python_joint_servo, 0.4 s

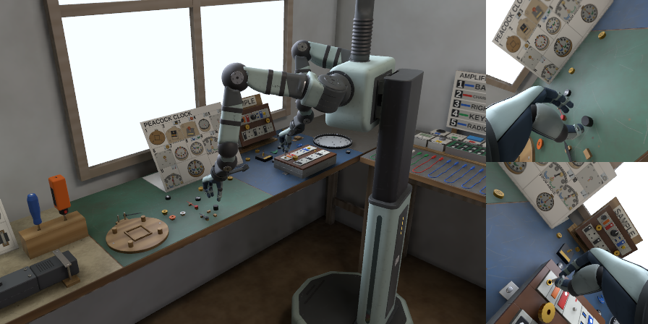R joints 107 -13 41 123 66 34 56, 384 -60 90, -1 0 -100, 98 -20 -1, 0, tips 12 31 105, 13 47 106, 5 37 60, -8 34 53. L joints 113 36 -26 106 -42 19 -58, 413 399 55, 0 0 -100, -98 20 0, 32, tips 13 -17 105, 20 -62 106, 5 -62 105, -8 -34 55. Torso joints 814. Base. Camera -507 1459 800, 55 -74 -40, -81 -59 -2
right.servo_j([1.876, -0.228, 0.723, 2.146, 1.156, 0.591, 0.986])
right.gripper.move(0.000)
right.move_thumb(0.012, 0.031, 0.105)
right.move_index(0.013, 0.047, 0.106)
right.move_middle(0.005, 0.037, 0.060)
right.move_ring(-0.008, 0.034, 0.053)
left.servo_j([1.965, 0.634, -0.451, 1.851, -0.737, 0.333, -1.017])
left.gripper.move(0.032)
left.move_thumb(0.013, -0.017, 0.105)
left.move_index(0.020, -0.062, 0.106)
left.move_middle(0.005, -0.062, 0.105)
left.move_ring(-0.008, -0.034, 0.055)
torso.move(0.814)
base.move(0.000, 0.000, 0.000)

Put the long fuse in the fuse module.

right.servo_j([1.847, -0.306, 0.700, 2.148, 1.232, 0.625, 1.110])
right.move_thumb(0.013, 0.033, 0.105)
right.move_index(0.014, 0.045, 0.105)
left.move_thumb(0.012, -0.017, 0.104)
left.move_ring(-0.008, -0.034, 0.056)
